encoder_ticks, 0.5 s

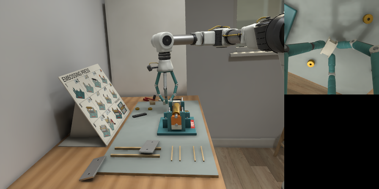R joints 82 86 -76 106 -90 91 -61, 430 -439 70, -1 1 -100, -17 -99 -1, 25, tips 0 -21 199, 15 9 199, -15 9 199. Torso joints 276. Base. Camera 556 721 379, -1 -97 -23, -100 2 -6
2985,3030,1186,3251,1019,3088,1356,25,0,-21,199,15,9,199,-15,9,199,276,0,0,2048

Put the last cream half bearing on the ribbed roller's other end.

3099,2865,1198,3311,1102,3232,1595,9,0,-16,198,15,5,199,-14,5,199,278,0,0,2048
